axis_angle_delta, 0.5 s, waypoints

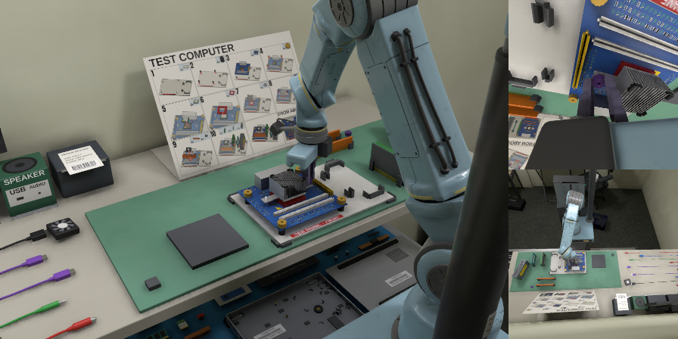R 465 -36 67, 0 0 -100, -47 88 0, 16. Base. Camera -257 564 625, 73 -46 -50, -55 -84 -2

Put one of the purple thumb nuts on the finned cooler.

position: 0.2 -0.2 0.0; rotation: 0.02 0.01 1.00 3.5; gripper: 3.1
base: 0.0 0.0 0.0
